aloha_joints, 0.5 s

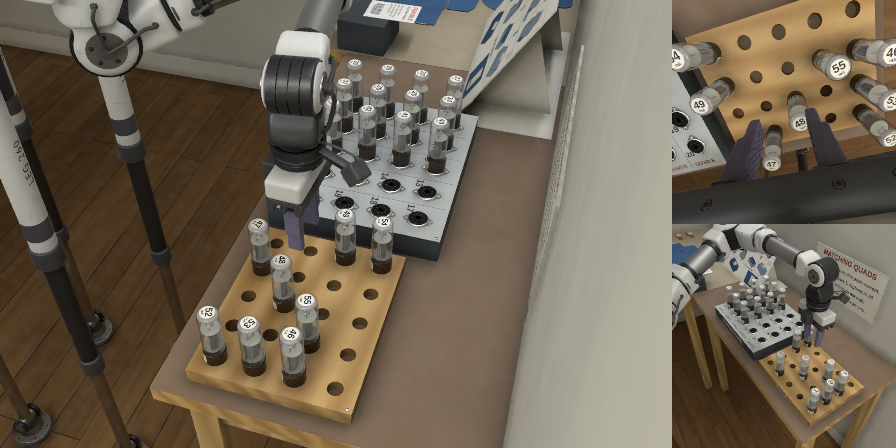R joints -29 108 85 113 72 87 100, 629 -219 172, 1 0 -100, -6 -100 0, 42. Torso joints 612. Base. Camera 879 -885 861, -21 69 -69, 96 28 -1
[-0.511, 1.891, 1.486, 1.966, 1.251, 1.521, 1.741, 0.39, 0.612, 0.000, 0.000, 0.000]

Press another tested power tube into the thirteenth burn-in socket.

[-0.170, 1.854, 1.592, 1.683, 1.309, 1.507, 1.716, 0.39, 0.612, 0.000, 0.000, 0.000]
